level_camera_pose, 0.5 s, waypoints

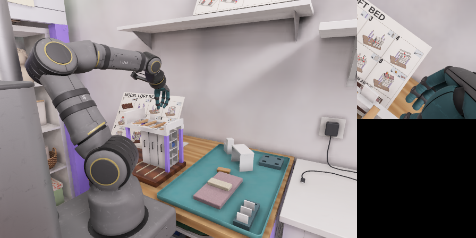R -77 177 885, -14 97 18, 56 -7 83, 15, tips 13 25 105, 20 53 106, 5 53 106. Base. Camera 438, 0 26 97, 100 2 0
R481544471486597518556493583015t500500500i500500500m500500500 B500500500

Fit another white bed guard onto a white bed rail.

R513546431494600508556497583015
